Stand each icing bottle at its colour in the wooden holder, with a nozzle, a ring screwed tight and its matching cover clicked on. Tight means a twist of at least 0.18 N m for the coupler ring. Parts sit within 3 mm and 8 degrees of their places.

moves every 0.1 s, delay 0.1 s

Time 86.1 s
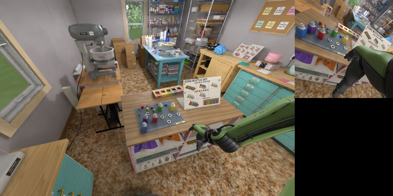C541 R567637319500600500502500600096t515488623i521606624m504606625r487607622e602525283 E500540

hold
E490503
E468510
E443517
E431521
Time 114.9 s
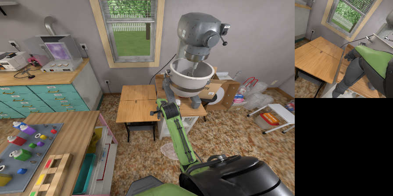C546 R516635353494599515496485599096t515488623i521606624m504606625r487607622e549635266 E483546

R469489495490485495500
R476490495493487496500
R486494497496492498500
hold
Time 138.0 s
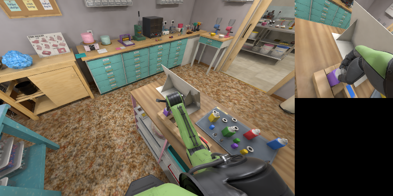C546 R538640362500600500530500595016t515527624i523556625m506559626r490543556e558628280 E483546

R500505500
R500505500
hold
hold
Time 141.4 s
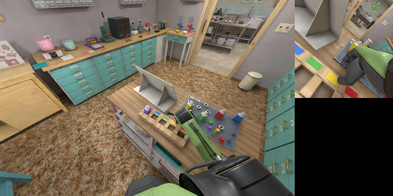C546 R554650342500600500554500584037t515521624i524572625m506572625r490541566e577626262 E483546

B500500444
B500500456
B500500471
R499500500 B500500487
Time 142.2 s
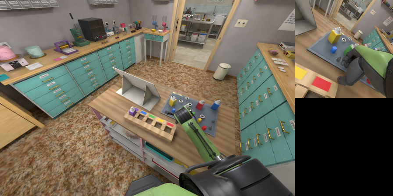C546 R554650342500600500554500584037t515521624i524572625m506572625r490541566e578626260 E483546

hold
R510494504500508500500
R521487509500516499500
R532481515501519497500
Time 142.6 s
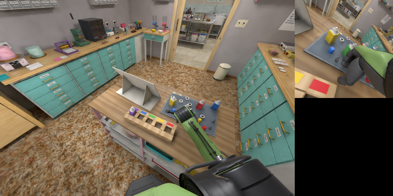C546 R557648343500600500560500580037t515521624i524572625m506572625r490540566e578626262 E483546

R539477518502517494500
R543475518503510490500
R544475518503504488500
R545480520502506489500
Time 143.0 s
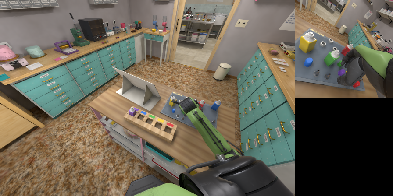C546 R573639350511599503574490567037t515521624i524573625m506572625r490541566e585618271 E483546

R548487521501512493500
R549494522499518496500
R550497522498521499500
R549499521498524502500
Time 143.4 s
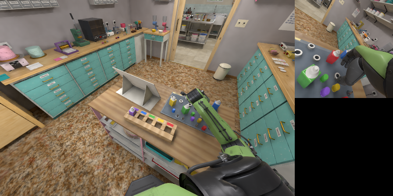C546 R593634359519598499585484551037t515521624i524573625m506572625r490541566e591610278 E483546

R546499519499526505500
R545499518499524506500
R545499518500520506500
R548500519502516506500
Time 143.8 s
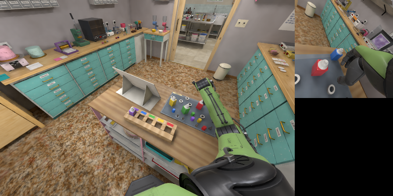C546 R613634367510599491598492519037t515521624i524573625m506572625r490541566e588604292 E483546

R550500519505513506500
R548502519507506505500
R543503517507499503500
R534503514505493501500
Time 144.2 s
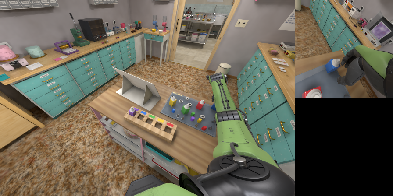C546 R633635375500600496600500504037t515521624i524573625m506572625r490541566e586592303 E483546

R525503511503490499500
R513502507502492499500
hold
R500500501
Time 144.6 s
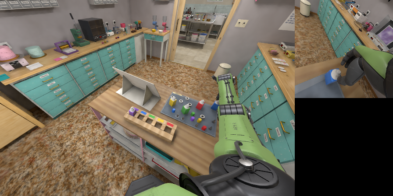C546 R642636379499600500599501514037t515521624i524573625m506572625r490541566e587585307 E483546

hold
R500501500
R502507502500497500500
R503513503500494500500
R503515503500495500500
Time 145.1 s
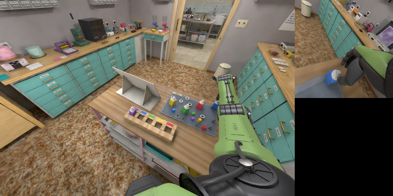C546 R643637379500600500599500516037t515521624i524573625m506572625r490541566e587585307 E483546

R502514501500496499500
R501512500500497499500
R500510500500498500500
hold
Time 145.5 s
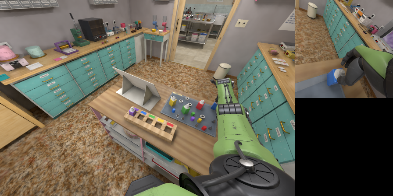C546 R644643380500600500597500523037t515521624i524573625m506572625r490541566e586585308 E483546

R499501500
hold
hold
R500500500
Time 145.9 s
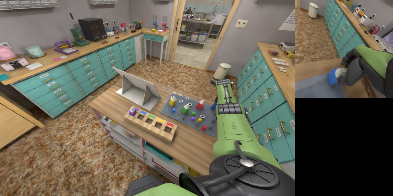C546 R644644380500600500597500523037t515521624i524573625m506572625r490541566e585585308 E483546

hold
Rt500505500i500495500m500495500
hold
Rt500505500i500495500m500495500
Rt500504500i500495500m500495500
Rt500504500i500495500m500495500
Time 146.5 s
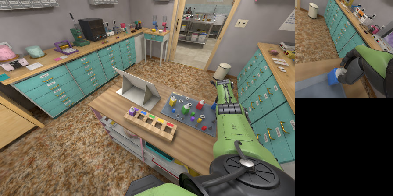C546 R644644380500600500597500523027t515525624i524568625m506568625r490541566e585585308 E483546

Rt500505500i500495500m500495500
Rt499500500i500495500m500495500
Ri500495500m500495500
Ri500494500m500500499
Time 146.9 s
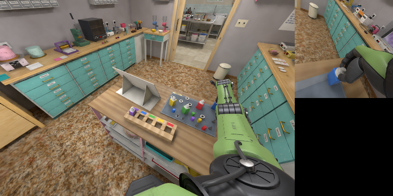C546 R644644380500600500597500523019t515528625i524562626m506562626r490541566e585585308 E483546

Ri500494500m500501500
Rt501504499i499499499m500498499
Rt501511498i499497499m500494499r500500499
Rt502516496i498495497m500492497r500500497
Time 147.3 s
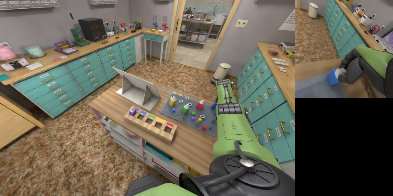C546 R644644380500600500597500523019t514526625i524558626m506562625r490541566e585585308 E483546

Rt502513497i499495498m500495498
Rt501513497i499494498m499494498r500500497
Rr500500497
hold
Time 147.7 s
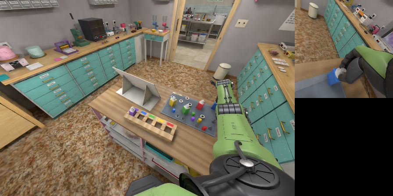C546 R644644380500600500597500523016t515528624i524559625m507560625r490541563e585585308 E483546

Rr500500497
hold
Rt501513496i498493497m500493497r500501497
hold
Rt501514496r500501498
Rr500501498
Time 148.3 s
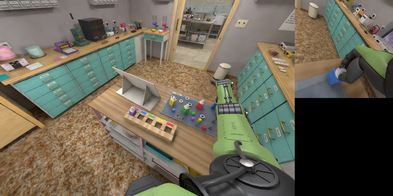C546 R644644380500600500597500523016t515528624i524558625m506560625r490542557e585585308 E483546

R500499500t501515496
Rr500501499
hold
R500497500
R500488500500502500500
R499476500500505500500
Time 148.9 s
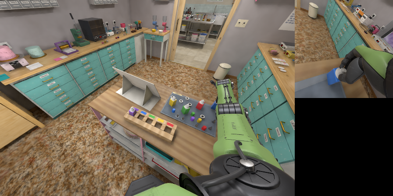C546 R644644380500600500597500523016t514529624i524558625m506560625r490543556e585585308 E483546

R494464498500508500500
R486457497500509500500t502516496i499493498m500492497
R475456495500509500500t502517495i499492497m500491496
R466459492500509500500
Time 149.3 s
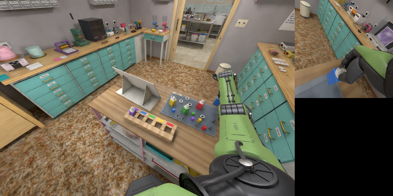C546 R640629379500600500599500512016t515529624i524559625m506560625r490543556e587585307 E483546

R459466491500508500500i498491497
R455474490500505500500
R450485489
R448495489499498500500
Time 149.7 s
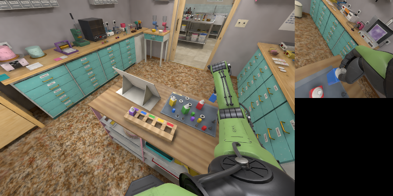C546 R623615376501600501600499502015t515529624i524558625m506560625r490543556e588589304 E483546

R452500490498490498500
R456501491498482496500
R456500492499476494500
R452500491500473494500
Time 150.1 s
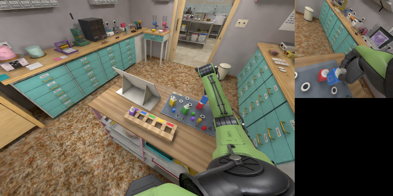C546 R604615372506600500598494520015t515529624i524558625m506560625r490543556e586597300 E483546

R448500490500474496500
R445500490501475498500
R444501490501475500500
R445501490500476501500
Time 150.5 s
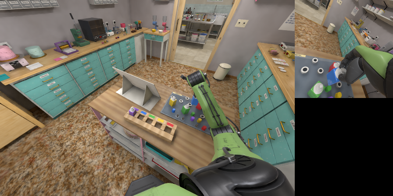C546 R582615368511599505583488554015t515529624i524558625m506560625r490543556e583606293 E483546

R446503490499478502500
R446507490497480504500
R449516491495483506500
R453523492493486506500
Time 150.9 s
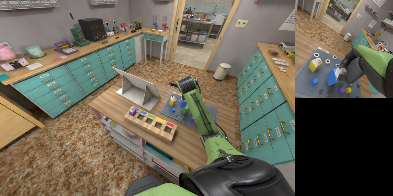C546 R560617364506600506563492577015t515529624i524558625m506560625r490543556e574614291 E483546

R457526492495484504500
R462525493498482502500
R469520494500483501500
R476515495500487501500
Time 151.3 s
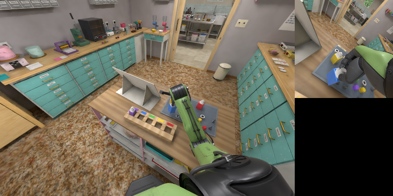C546 R543628361500600500543499590015t515529624i524558625m506560625r490543556e563623287 E483546

R486508497500493500500
R494503499500497500500
R498500500
hold
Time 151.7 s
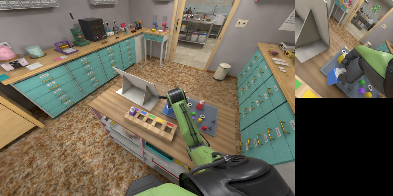C546 R539631360500600500534500594015t515529624i524558625m506560625r490543556e559626283 E483546

hold
hold
B500500505
B500500518
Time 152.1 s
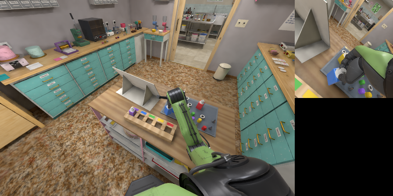C546 R538631360500600500534500594015t515529624i524558625m506560625r490543556e559626283 E483546

B500500535
R498499500 B500500543
B500500539
B500500522
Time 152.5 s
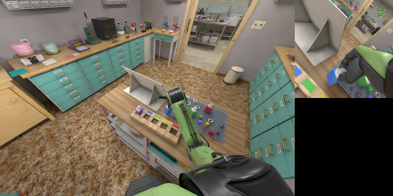C546 R538631360500600500534500594015t515529624i524558625m506560625r490543556e559626282 E483546

hold
R502500499
hold
hold
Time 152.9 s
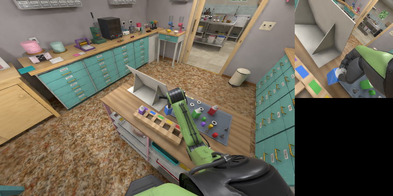C546 R538631360500600500534500594015t515529624i524558625m506560625r490543556e558626284 E483546

hold
R490496492500496500500i498492497m499490495
R481493484500491500500
R475494481500487500500
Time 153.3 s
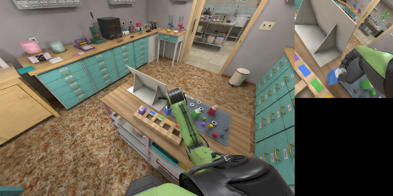C546 R536630358500600500530500595015t515529624i524558625m506560625r490543556e557626283 E483546

R472497482499485500500
R470499487499484500500
R469500491500484500500
R468500496500484500500
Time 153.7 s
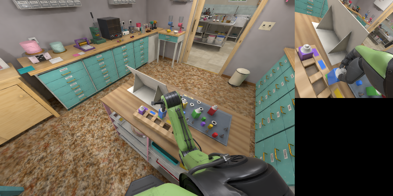C546 R524629352500600500509500600015t515529624i524558625m506559625r490543556e549630279 E483546

R467501500500484500500
R467502505500485500500
R468504508500487501500
R473504509500489501500
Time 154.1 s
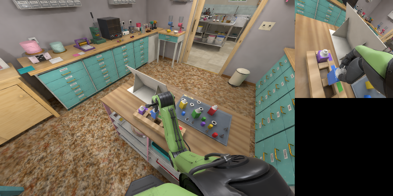C546 R511630353500600500486500599015t515529624i524558625m506559625r490543556e537631279 E483546

R479503508500492500500
R488501504500495500500
hold
hold
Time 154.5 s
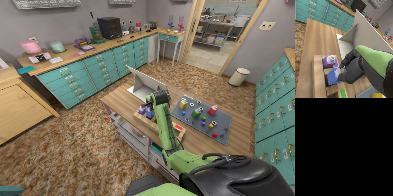C546 R504632355500600500476500597015t515529624i524558625m506559625r490543556e530630280 E483546

R500499500
hold
R500501499t500517495
R500504498
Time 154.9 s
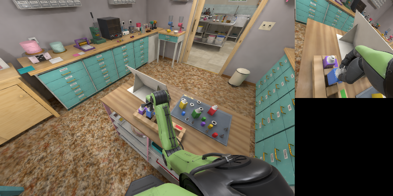C546 R504632355500600500476500597015t515529624i524558625m506559625r490543556e529630280 E483546

R499505498
R499505498
R500505499
R500506500
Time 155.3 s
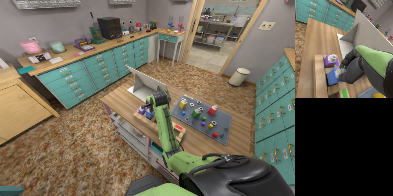C546 R504634355500600500476500597015t514529624i524558625m506559625r490543556e529631278 E483546

R500505500
R500505499
R500505500
R499505500
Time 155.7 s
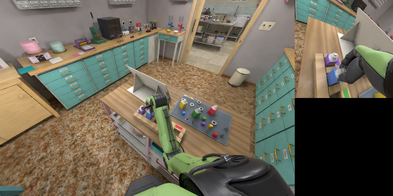C546 R504636355500600500476500597015t514529624i524558625m506559625r490543556e530632277 E483546

R500505500
R500505499
R500505500
R499505500
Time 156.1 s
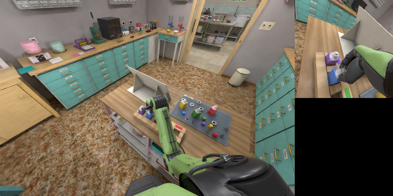C546 R504639355500600500476500597015t514529624i524558625m506559625r490543556e530632276 E483546

R499505500
R500505500
R500505500
R500505500
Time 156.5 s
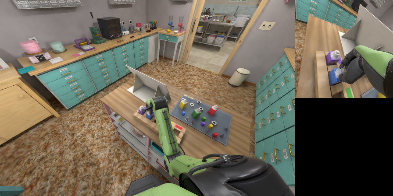C546 R504641355500600500476500597015t514529624i524558625m506559625r490543556e531633274 E483546

hold
hold
R500501500500500500500t501513497i499495499m500493497
R500500500t500504499i500498499m500497499
Rt500499500i500501500m500501500
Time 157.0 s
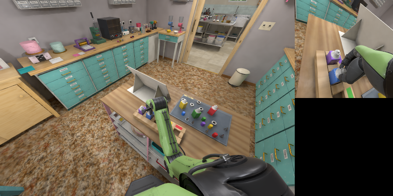C546 R504642355500600500476500597015t514529624i524558625m506559625r490543556e531633274 E483546

R500497500t500498500i500502500m500502500
R501485500t500497500i500503500m500503500
R505473498500502500500t500496500i500504500m500504500
R520475491500508500500t500493500i500511500m500510500r500498504
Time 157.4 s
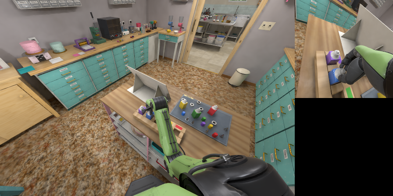C546 R504639355500600500476500597020t514526625i524560625m506562625r490543556e531632275 E483546

R536484484500515500500t501496500m500509500r500497506
R547493481500521500500i500508500r500498508
R551498481500523500500
R552501484499525500500r500500504
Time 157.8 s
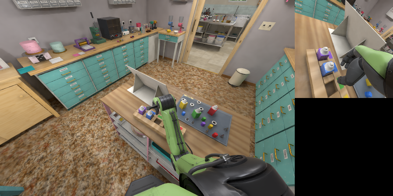C546 R517632349499600500495500600036t515521625i524571625m506571625r490540561e542633275 E483546

R551501487499527500500t500501500
R549501489500528500500r500500502
R547501491500528499500
R548501494501527498500
